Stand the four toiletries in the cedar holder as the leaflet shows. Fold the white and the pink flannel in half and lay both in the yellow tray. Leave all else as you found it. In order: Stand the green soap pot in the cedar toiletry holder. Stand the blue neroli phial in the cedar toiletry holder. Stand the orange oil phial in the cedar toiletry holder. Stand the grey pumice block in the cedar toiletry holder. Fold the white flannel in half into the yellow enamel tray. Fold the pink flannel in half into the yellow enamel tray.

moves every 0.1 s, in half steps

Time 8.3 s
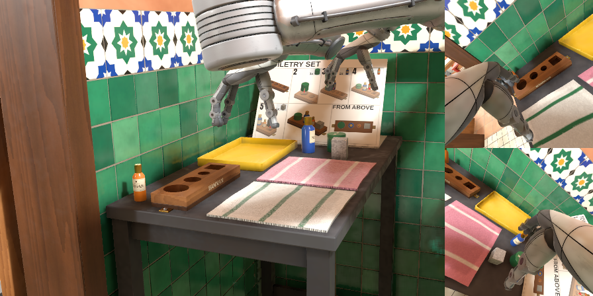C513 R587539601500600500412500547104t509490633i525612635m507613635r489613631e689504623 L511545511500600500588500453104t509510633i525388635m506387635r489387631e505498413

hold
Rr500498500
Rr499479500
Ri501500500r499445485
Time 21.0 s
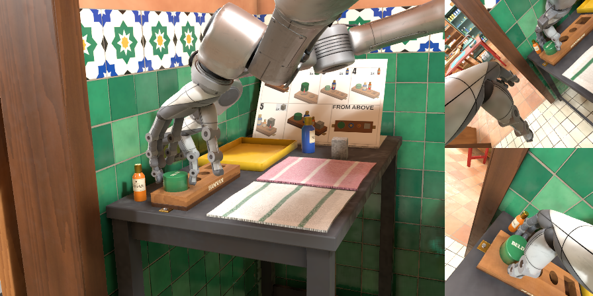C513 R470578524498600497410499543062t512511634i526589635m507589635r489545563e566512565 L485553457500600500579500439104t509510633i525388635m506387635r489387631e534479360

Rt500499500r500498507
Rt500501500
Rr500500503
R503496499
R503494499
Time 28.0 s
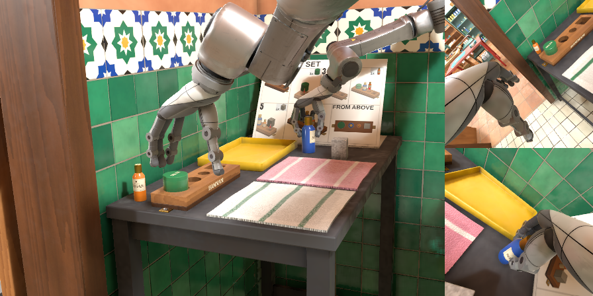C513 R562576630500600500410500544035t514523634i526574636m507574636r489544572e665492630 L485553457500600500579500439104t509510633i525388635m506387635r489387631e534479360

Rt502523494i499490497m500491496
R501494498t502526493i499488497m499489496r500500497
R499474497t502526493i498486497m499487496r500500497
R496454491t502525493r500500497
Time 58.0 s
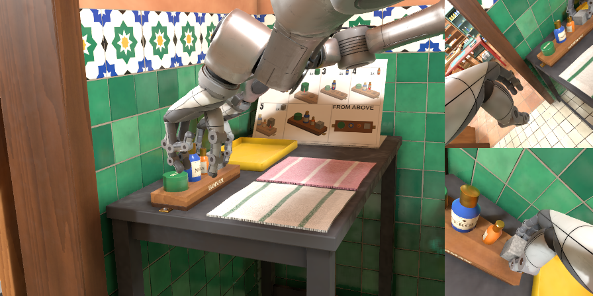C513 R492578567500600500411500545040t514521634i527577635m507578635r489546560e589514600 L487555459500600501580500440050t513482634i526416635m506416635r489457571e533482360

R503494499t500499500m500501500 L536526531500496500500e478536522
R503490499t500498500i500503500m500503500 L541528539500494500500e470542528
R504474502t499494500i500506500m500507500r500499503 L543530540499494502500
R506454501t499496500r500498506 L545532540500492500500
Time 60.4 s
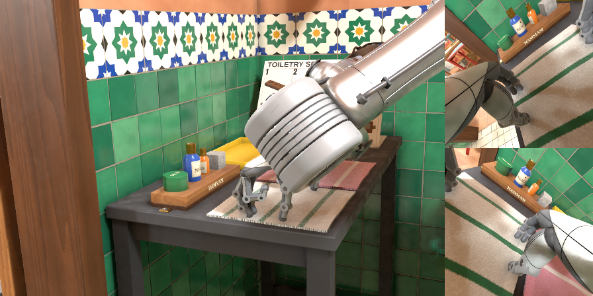C513 R541588534499600500411499545052t513516634i526584635m507585635r489544571e599526602 L518587489500600500589500454051t513483634i526416635m506416635r489457571e522529391

Ri499501500
Li500499501
Rt500502500i500499500m500498500 Lt500497500i500501501m500501501
Rt501505500i500496500m500495500 Lt501495500i500505500m500504500
Li500506500
Ri500496500 L503504499498498499500t501495500i500506500m500505500
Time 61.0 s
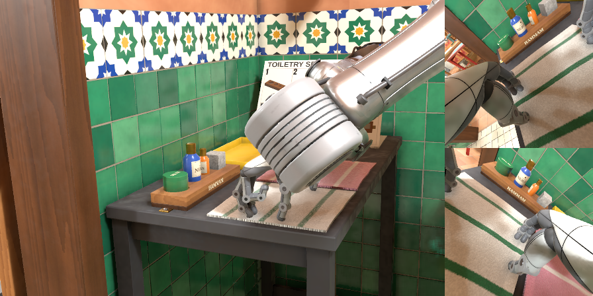C513 R541588534499600500410499545049t513518634i526582635m507584635r489544571e599526602 L518587489500600500589501454047t513481634i526418636m507417635r489457571e522529391

Rt501505500i500496500m499500500 Lt501495500i500506500m500505500
Ri500496500 Lt501495500i500507499m500505500
Rt501505500i500496500 Lt501495500i500502499m500506500
Rt501505500i500496500 Lt501495500
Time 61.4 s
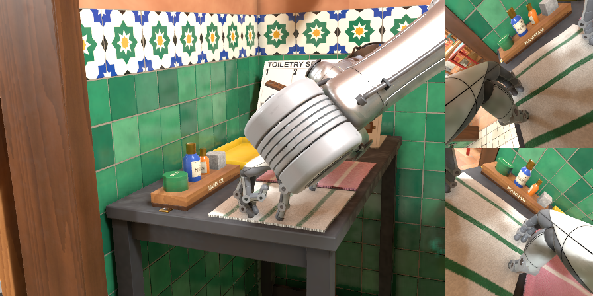C513 R541587534499600500410499544046t513520634i526579635m506585635r489544571e599526602 L518587489499600500589501455041t514477635i526420635m507420636r489457571e522529391

Rt501505500i500495500 Lt501494500m500501500
Rt501505500i500495500 Lt501494499m500501499
Rt501506500i500494500 Lt501493499
Ri500494500
Rt500502499i500496499 Lm500501500
Rt502518496i499490497m500492498r500500499 Lt501496500
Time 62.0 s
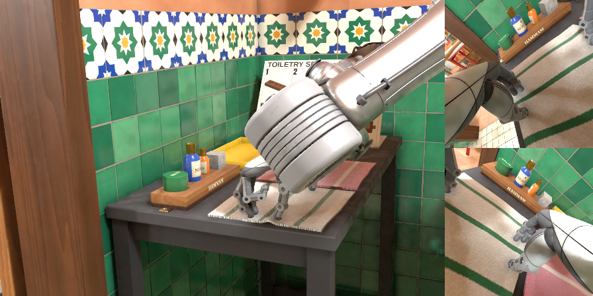C513 R541587534499600500410499545044t514520635i526576636m506584635r489544571e599526603 L518587489500600500589500455037t515472634i526420635m507419635r489457571e522530391

Rt503533490i498482495m500484496r500500497 Lt501496500i499500500
Rt505542484i498478493m500480494 Lt501496500
Rt503530487i498483494m500484495r500500497 Lt501495500m500501500
Rt501522490i498484495m500489497r500500497 Lt501494499
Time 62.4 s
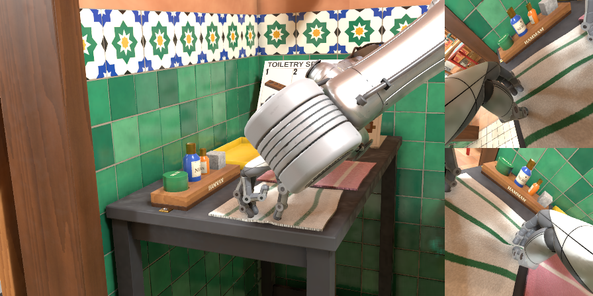C513 R541588534499600500410500545004t518545629i525564633m507568631r489544568e599526602 L518587489500600500589500455036t515471635i526419635m507418635r489457571e522529391

Rt502522490m499490498r500500497
Rt502524489i497482494m499490497r500500497 Lt501493499m500501500
Rt502526487i497481493m499488495r500501497 Lt501495500
Rt503527487i497479493m500487495r500501497
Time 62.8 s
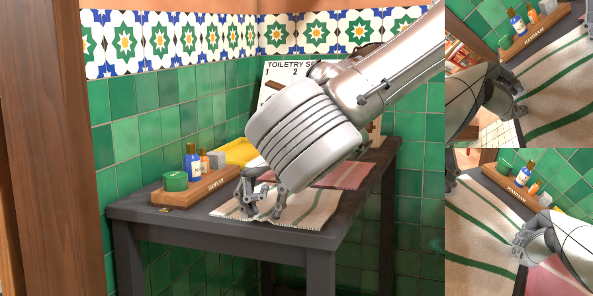C513 R541587534499600500410500545003t518546630i525564634m506566632r489544564e599526602 L518587489500600500589500455033t516467635i526419635m507418635r489457571e522529391

Rt503527486i497479492r500501497 Lt501495500
Rt503529485i497478491m500486494r500501498 Lt501494499
Rt503530485i496477491 Lt501493499
Rt503530484i494478491m499486493r500502499 Lt501489497i500504500m500504499
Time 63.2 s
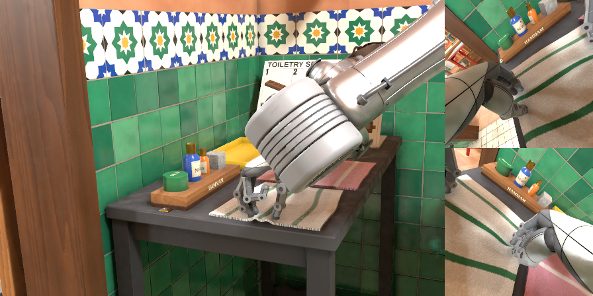C513 R541587534499600499411499545000t518546631i532559634m506565633r489545561e599526603 L518587489500600500589500455032t516466635i526419635m507418635r489457571e522529391

Rt503531484i490482493m499484493 Lt503474490i499512498m500512497r500499497
Rt504531484 Lt505463482i498520495m499519494r500500497
R501506503501500498500t504532484i490481492 Lt504467482i498520495m499518494r500500497
Rt504532483i491479491m500484492 Lt502478488i498515496r500500497
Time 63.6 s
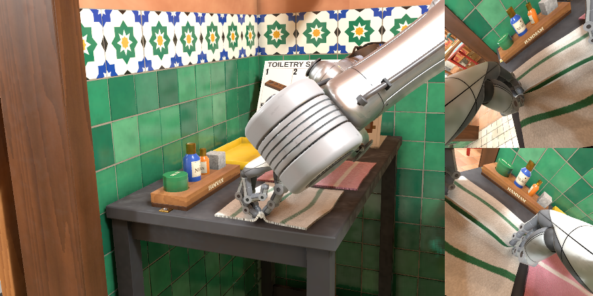C513 R541587533499600499410500545000t518546631i530560636m506564634r489547560e599526603 L518588489500600500589500455003t520446628i525427634m506427633r489456568e522530391

R503506504t504533482 L502498501t502478488i498516496m500513496r500500497
R501494503t504533482i492477490 L502488501t502478487m500514495r500499497
R501482503t504532482i497473488 L504476502t502477486i498517495m500515494r500499497
R502468501t503530483 L504464502t502476485i498518494m500516494r500499497
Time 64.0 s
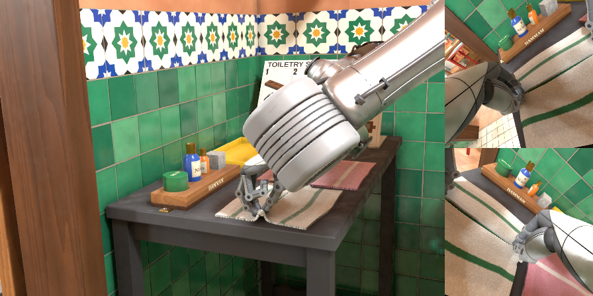C513 R540586534500600499410500545000t519554629i523564637m506554629r489547560e598525603 L518586489500600500589500455001t520445629i525428635m506428634r489456565e521529391

R503462499t502522487i496473488m500496499 L504460502t502476485r500499497
R503472499t502522487 L503472499t502476485
Rt502522487 Lt502475485r500499498
Rt502522486i492473488 Lt502475485r500499499
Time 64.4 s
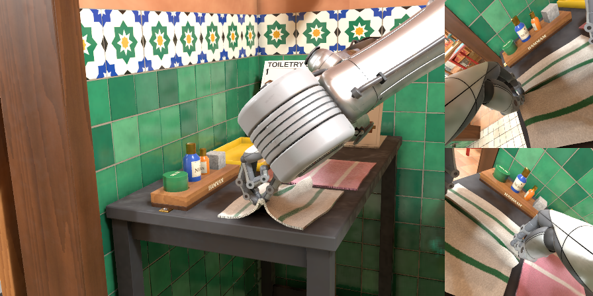C513 R541581534500600500411500545000t520558628i527562637m506548627r489547560e597522603 L518580489500600500589500455001t520445629i525428635m507428634r489454561e520527392

Rt502522486m500498499 Lt502475485
Rt502522486i492473488 Lt502475485
Rt502523486 Lt502475485
Rt503514491i493481492m500502502r500499501 Lt502475485
Rt499493500i498498499m501514506r500498505 Lt502475485
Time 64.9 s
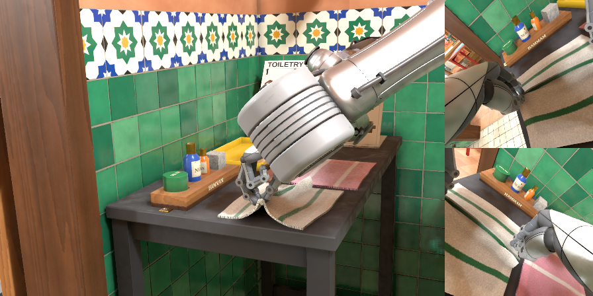C513 R540581534500600500411500545000t520558628i528561637m506548627r489547560e597522603 L518581489500600500589500455001t520445629i525428635m507428634r489454560e520527392

Rt495471504i500513501m501522507r500496508 Lt502475485i498519494
Rt494467504i500516500r500499507 Lt502475485
Rt496475504i500514500m500515503r500499506 Lt502475485m499517493
Ri499506499m500508501 Lt503475485
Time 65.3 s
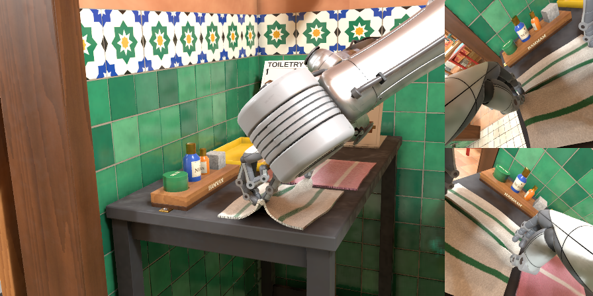C513 R540581534500600500411500545030t515527632i527575637m507571635r489544569e597522603 L518581489500600500589500455001t520445630i525428635m507428634r489454560e520527392

Ri499501499 Lt503475485
Rt500500501 Lt503474485
Lt503474485
Lt503474484
R503506499t500501500i499499499 Lt503474484i498520493m500518492
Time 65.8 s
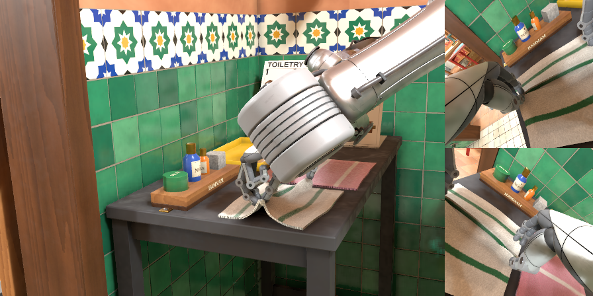C513 R540581534500600500411500545035t514525634i526576636m507576635r489543571e597522603 L518581489500600500589500455001t520445630i525427635m506428635r489454560e520527392

R504518497 Lt503474484
R504524497501500503500 Lt503474484
R504524497 Lt503474484
R503522499 Lt503474484
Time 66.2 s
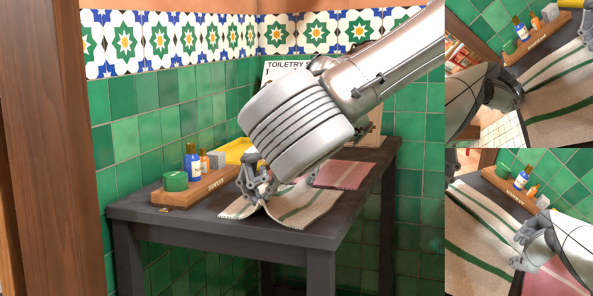C513 R541585533499600500411499545034t514525634i525575635m507576635r489543571e597525602 L518581489500600500589500455001t520445630i525427635m507428634r489454560e520527392

R503520499 Lt503474484
R502514501 Lt503474484
Lt503474484
Rt500499500 Lt503474484
